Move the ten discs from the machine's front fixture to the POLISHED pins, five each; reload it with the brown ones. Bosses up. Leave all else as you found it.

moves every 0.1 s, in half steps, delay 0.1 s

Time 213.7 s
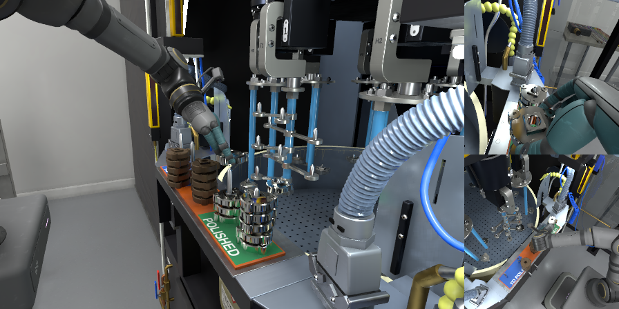C516 R499539380554584506511500401032t512508604i513567605m505537553e428476342

R500522497
R500532497
R500536497
R500548497
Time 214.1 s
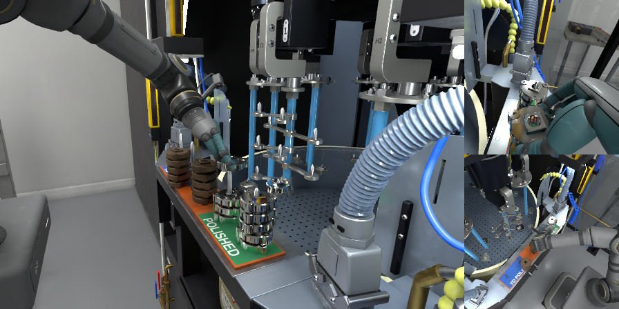C516 R499543380554584505511500401032t512508604i513567605m505537553e429476342

R500558500
R500558500
R500548500
R500530500
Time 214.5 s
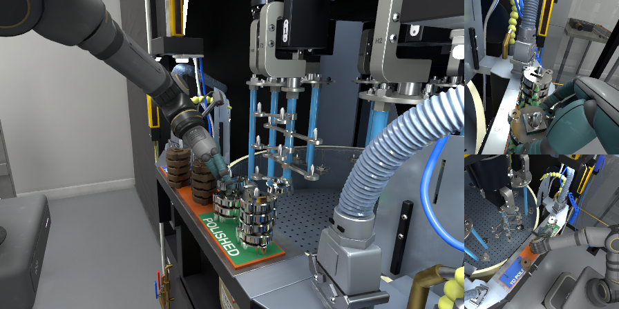C516 R499552380554584505511500401032t512508604i513567605m505537553e433479343

hold
hold
Rt503520498m500501499
hold
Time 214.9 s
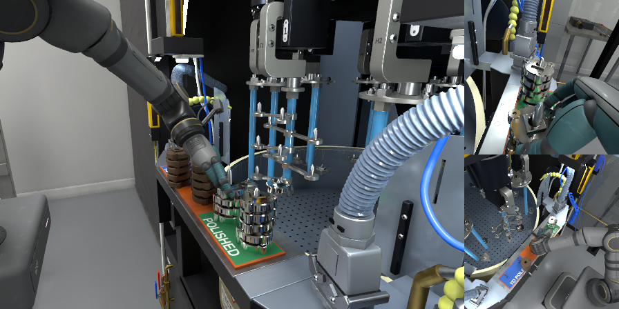C516 R499555380554584505511500401032t512508604i513567605m505537553e435481343

hold
Rt501510500i501490499
R501496498t499500500i500499500m500499501
R501490498t500499500i500501500
R501484498t500499500i500502500
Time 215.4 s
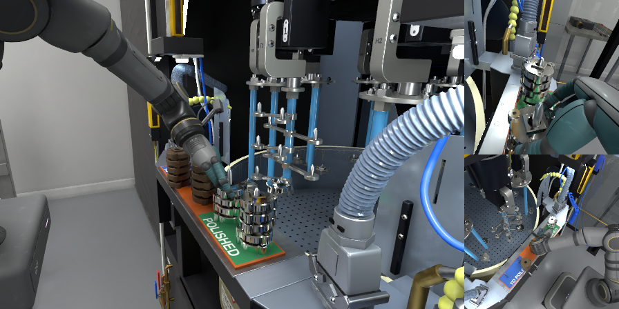C516 R499555380554584506511500401033t513507605i513567605m505538553e435481343

R500480500t500499500i500502500
R500474500t500498500i500503500
R501454498t500495500i500507500m500500503
R506434502500498500500t500497500m500500505e475480492
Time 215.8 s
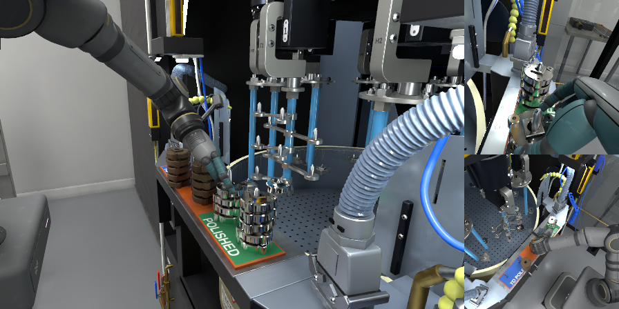C516 R499552380554584506511500401036t512505605i512570605m505537553e433479343

R524428515500484500500m500500505e481486492
R545440530500470500500m500500505
R558474540500458500500m500499504
R556506542500452500500
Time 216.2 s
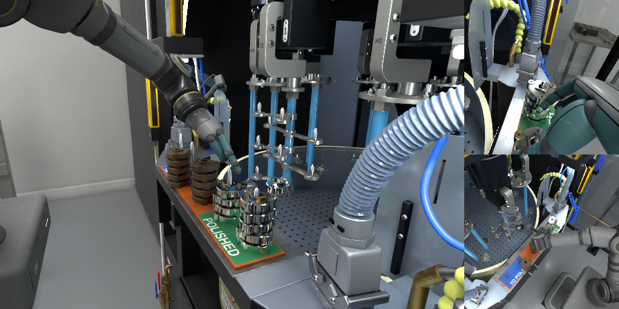C516 R502542382553584509518500402042t512502605i512576605m505537559e430477342

R550538540500450500500m500500502
R543556536501448498500
R536568535501448498500
R536572535501448498500
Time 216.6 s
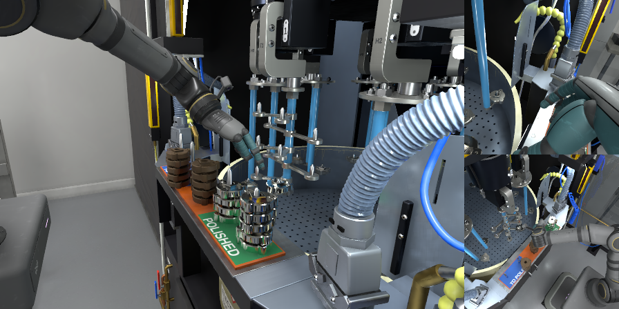C516 R511545390549584523543500410042t512502605i512576605m505537562e433480341

R542572543500454500500
R553564552502462501500e551556504
R561552559502476501500e556562521
R561540559e551560532
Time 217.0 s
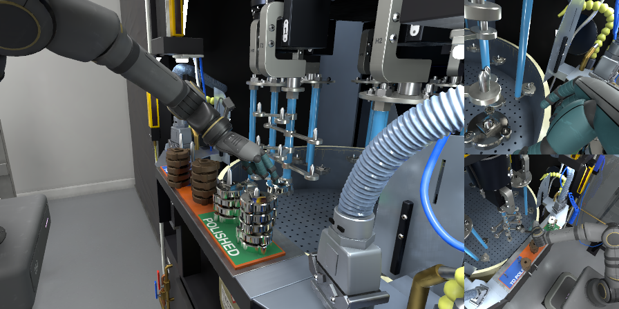C516 R517556397541584535565500424042t512502605i512576605m505537562e439486340

R548536545501494498500e541550535
R533534533
R517526517
hold
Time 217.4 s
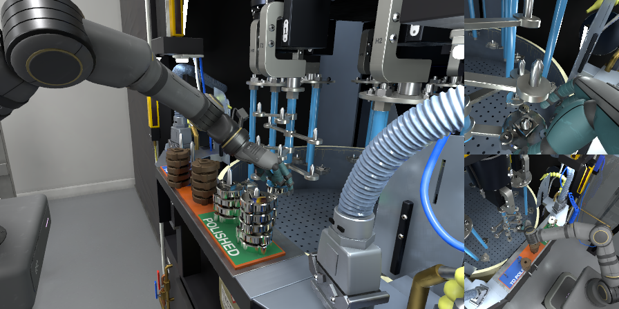C516 R526562405539584538569500428042t512502605i512576605m505537562e447495344

hold
hold
hold
Rt500504500i500495500
Rt500510500i500489500
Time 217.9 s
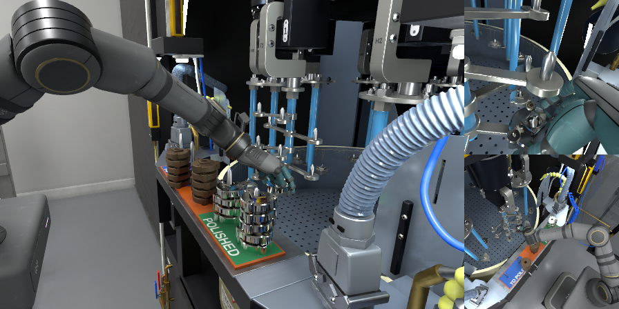C516 R526564406539584538570500428042t512502605i512576605m505537562e448496346

Rt500508500i500494500
Rt501504500i501496500m500500499
Rt501509500i501492500m500500497
Rt502516498i502484498
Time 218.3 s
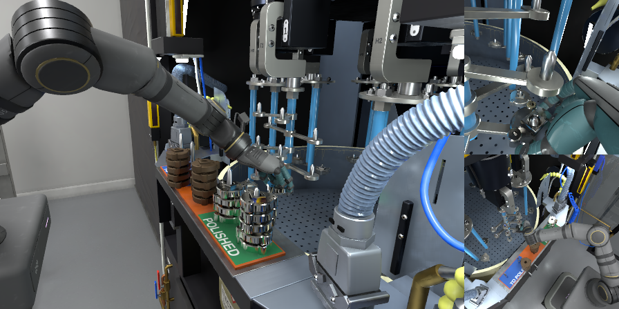C516 R526564406539584538570500428033t512508605i513569605m505537561e448496346

R500492500t501517498i501484498m500500497
R500480500t501520497i501481496m500500497
R500466500t501520497i501480496
R501458498m500500497
R487460487
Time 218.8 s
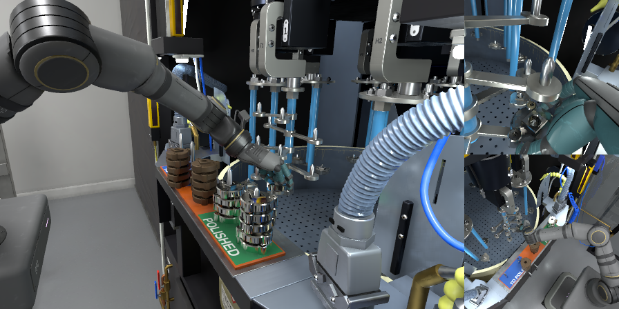C516 R526562406539584538570500428031t512509605i512568605m505537558e447495345

R464468465
R444466445500506500500m500500498
R439452433500518500500e446444462
R446434439499530502500
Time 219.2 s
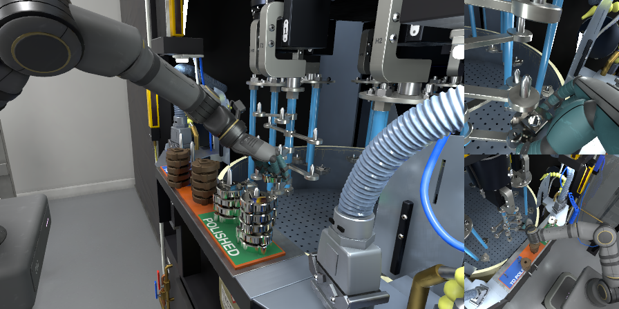C516 R522556402540584538569500428031t512509605i512568605m506537555e443489342

R462422452499540502500m500501498
R467422462499546502500
R461434462500550500500
R445452457500550500500
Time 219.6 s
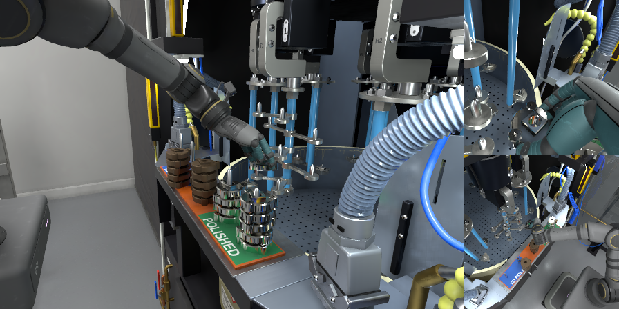C516 R515545393546584530554500416031t512509605i512568605m506538553e435481340

R430472449500550500500
R426486448499546502500
R433496452499538502500e470478498
R451498465499528502500
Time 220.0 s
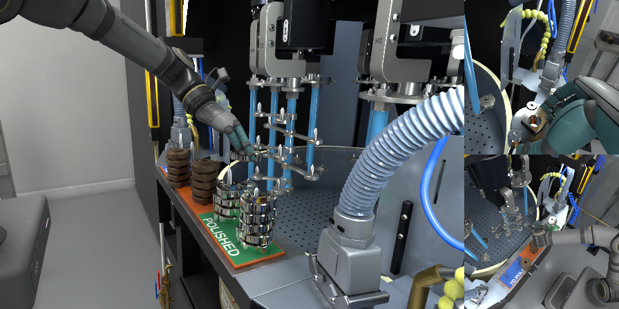C516 R505539385553584516529500404032t512509605i512568605m506538553e428476341

R473500480
hold
hold
hold
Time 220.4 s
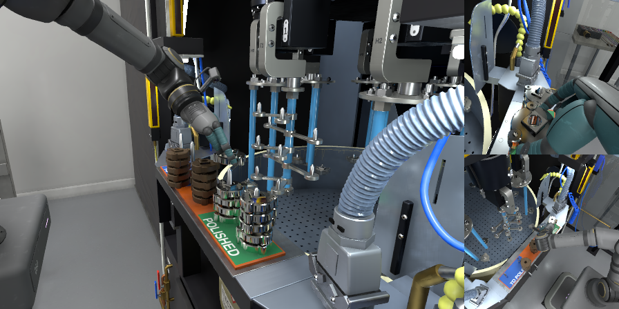C516 R499539380554584510518500402032t512509605i512568605m506538553e426474341

hold
R500508500
R500520500
R500530500
R500536500
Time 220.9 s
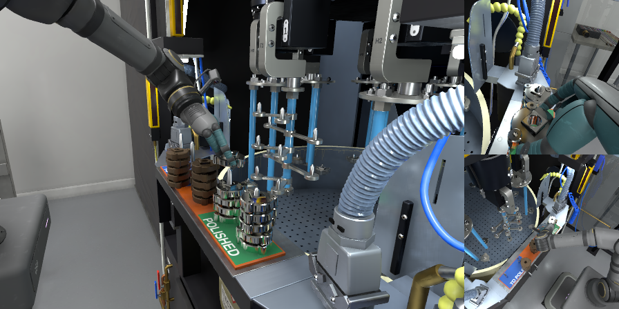C516 R499541380554584509518500402032t512509605i512568605m506538553e427475341

R500544500
R500548500
R500536500
R500520500
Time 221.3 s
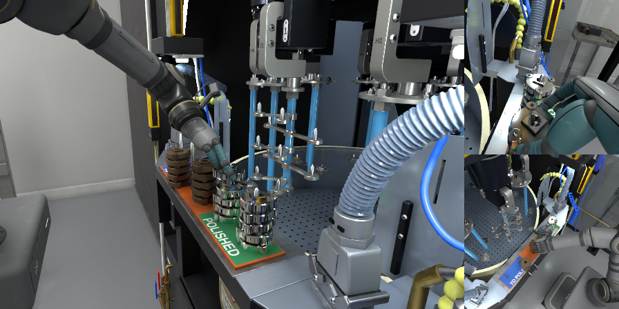C516 R499547380554584509517500402032t512509605i512568605m506538553e430477341

hold
hold
hold
Rt501510499i502490499
R500492500t499500500i500499500
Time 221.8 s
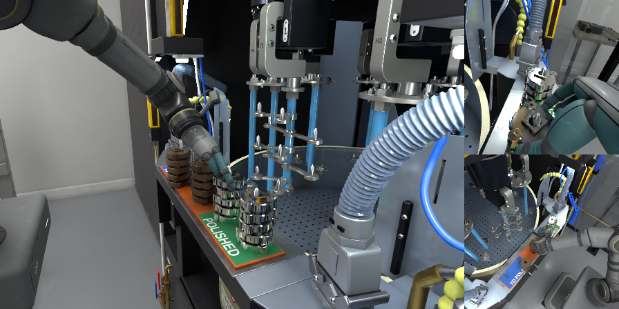C516 R499550380554584509518500402032t512509605i512568605m506538553e431478342

R499466502t500499500i500501500
R494438508t500499500i499502500
R470434535500496500500t501498500i500502500
R443450565500490500500t501495500i500506500m500499503e472480518
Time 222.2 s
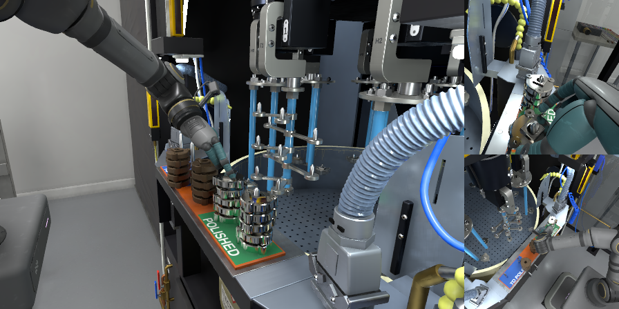C516 R499544381554584509518500402034t511507604i512570605m506538553e429476342

R420474592500486500500t501490500i501511500m500500505e484488528
R410490605500484500500t501487500i501514500m500500505e496496536
R406498609500484500500m500500505e504500545
R406502609500484500500m500500504e509506552
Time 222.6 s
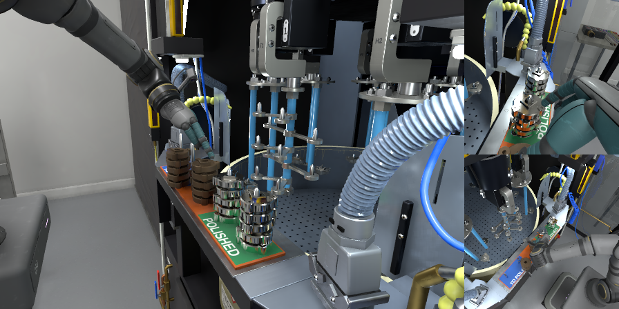C516 R486540396553584514525500403053t512495605i512583605m506538557e425473346

R403502609502484501500t500499500m500499504e512510557
R406502606502484501500e514514561
R420502592502486501500
R438502571500488500500
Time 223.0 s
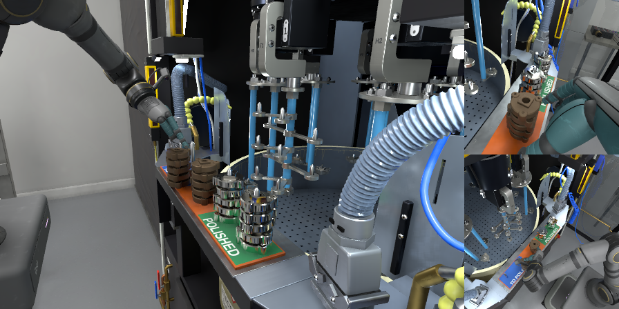C516 R470540414552584518534500406056t512493604i513585605m506537562e427475355

R463502542
R482500521
hold
hold
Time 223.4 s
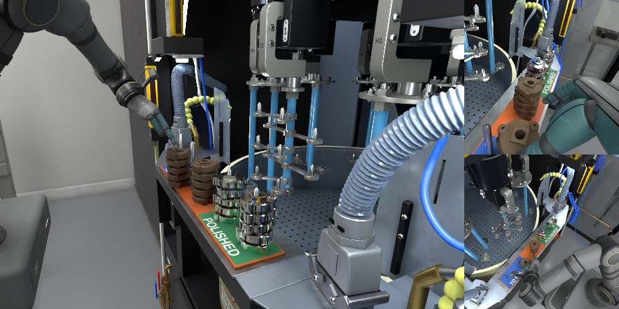C516 R463541421551584520537500407055t512493604i513585605m506536562e428476361

hold
R514524502t500503500i500498500
R523548504t500509500i500492500
R525558505t500512500i500489500
R517552504t500511500
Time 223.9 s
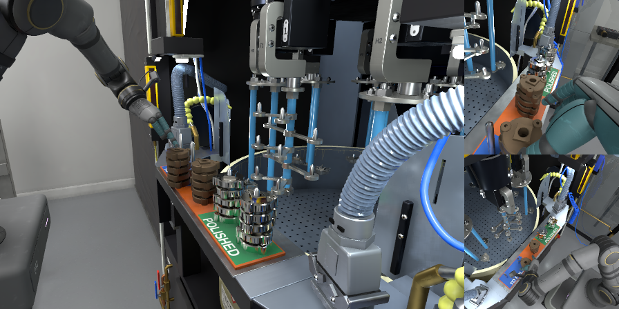C516 R465544422551584520537500407050t512497605i513581606m506536562e429478363

R509534502t500511500i500492499
Rt500502500i500499500
Rt500507500i500493500m500500499
Rt501513499i501488499m500500497
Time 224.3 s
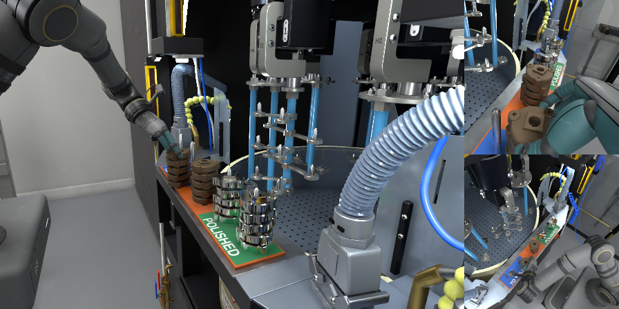C516 R467550422551584520537500407034t513508605i513571605m506536562e432481365

Rt501519498i501482498
Rm500500497
Rt501521497i502481497m500500497
R501498498
R501492498m500500497
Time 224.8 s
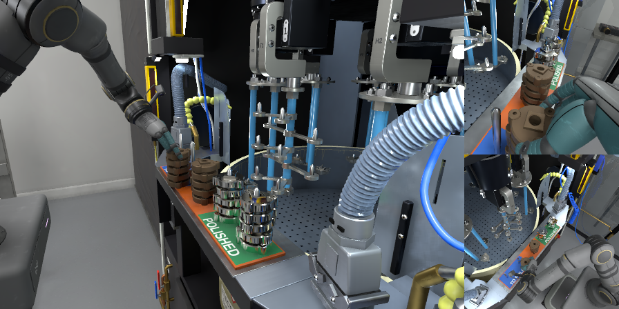C516 R467551422551584521538500407031t513509605i513569605m506537557e432481365

R501484498
R501478498
R501474498m500500498
R504458495
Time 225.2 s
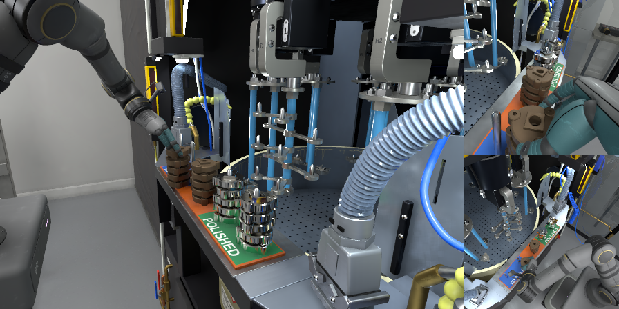C516 R467549422551584521538500407030t512510605i513569605m506537555e432480364

R512444492499496502500e485482477
R544446479500490500500t503521497i501481497m500501499
R579460462500480500500
R610476449500474500500
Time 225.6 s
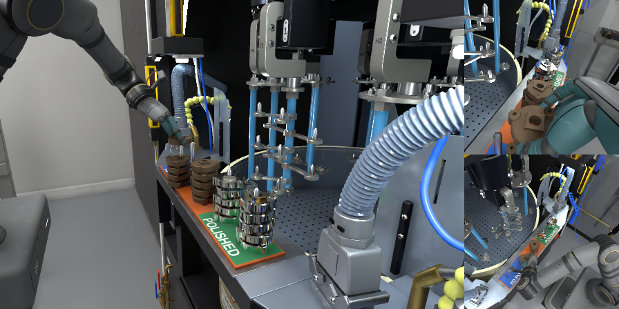C516 R471541421550584522540500409031t512510605i513569605m506537553e430478361

R627486439500468500500
R633500434500466500500
R633514431500464500500e513510428
R627534429501466498500e522522430
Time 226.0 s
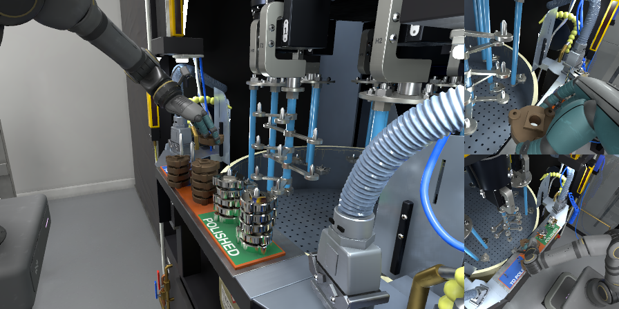C516 R491540412545584530556500417031t513510605i513569605m506538553e429476350

R620552425501466498500
R613564425501466498500
R607570425501466498500
R590562437501472498500
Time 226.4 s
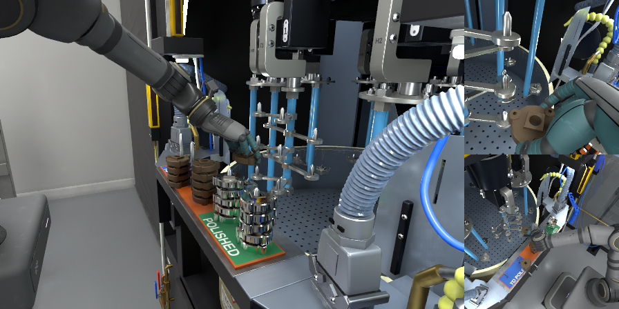C516 R510548401538584538570500429031t513510605i513569605m506538553e433480339

R569552448500478500500
R543532468500486500500
hold
hold
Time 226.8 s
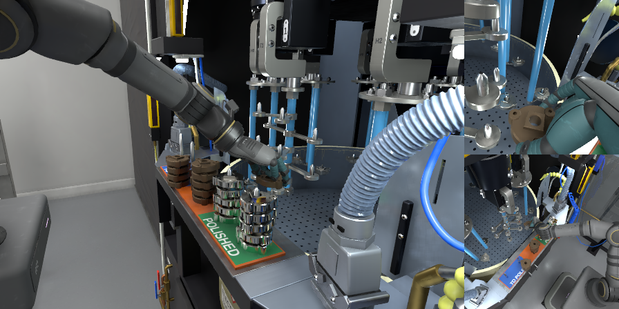C516 R521556393533584543578501438031t513510605i513569605m506538553e437486333

hold
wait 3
R499498502
R500498503
hold
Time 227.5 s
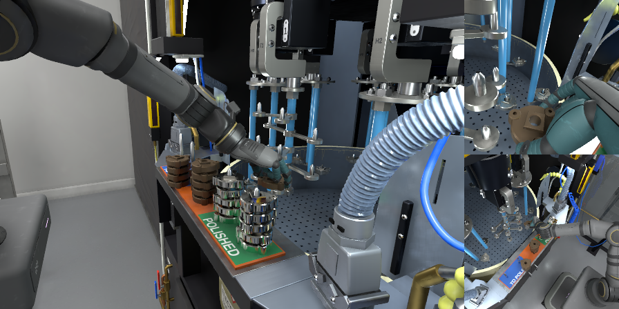C516 R522556393533584543579500438031t513510605i513569605m506538553e438486333

hold
hold
R506498515
R511500533
R519500552
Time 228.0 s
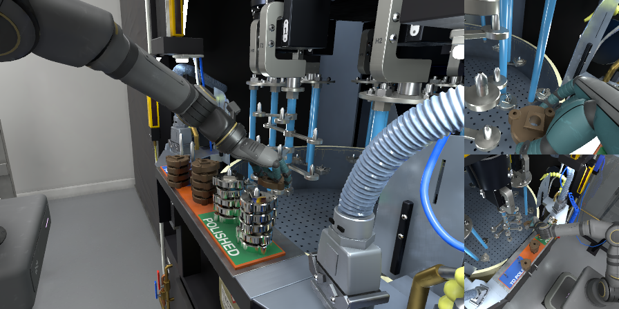C516 R522556394533584543579500438031t513510605i513569605m506538553e438486333

R521502559
R521502556e531530534
R518506547
R511514530
